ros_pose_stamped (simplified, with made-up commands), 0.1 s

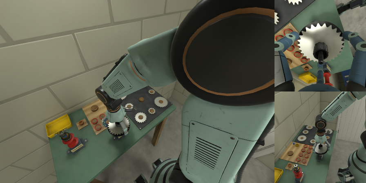R 322 87 117, 0 -2 -100, -55 84 -1, 115, tips 0 -64 147, 57 33 146, -57 33 146. Base. Camera 40 163 645, 57 -40 -71, -58 -82 0
pose: {position: {x: 0.3218, y: 0.0866, z: 0.1168}, orientation: {x: 0.285, y: -0.958, z: 0.008, w: 0.002}}
gripper: {position: 0.1147}
thumb: {thumb_x: 0.0000, thumb_y: -0.0641, thumb_z: 0.1468}
index: {index_x: 0.0571, index_y: 0.0332, index_z: 0.1464}
middle: {middle_x: -0.0572, middle_y: 0.0328, middle_z: 0.1464}
base: {forward: 0.0000, left: 0.0000, turn_left: 0.000}

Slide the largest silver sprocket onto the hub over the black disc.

pose: {position: {x: 0.3218, y: 0.0867, z: 0.1234}, orientation: {x: 0.286, y: -0.958, z: 0.008, w: 0.002}}
gripper: {position: 0.1189}
thumb: {thumb_x: 0.0000, thumb_y: -0.0667, thumb_z: 0.1467}
index: {index_x: 0.0597, index_y: 0.0347, index_z: 0.1464}
middle: {middle_x: -0.0598, middle_y: 0.0343, middle_z: 0.1464}
